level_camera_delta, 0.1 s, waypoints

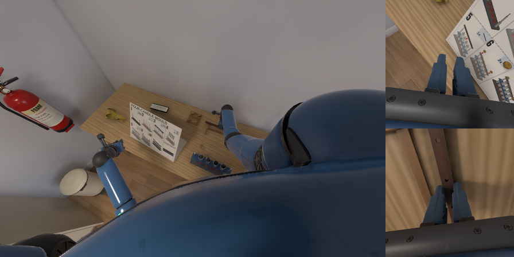R 232 913 532, 1 100 0, 40 0 92, 15. L -449 725 314, -21 71 67, 96 0 30, 16. Base. Camera 1739, 0 87 49, 100 0 0

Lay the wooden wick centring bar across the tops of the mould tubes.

R500491500501501501485 L499500500500500500500 B500500500
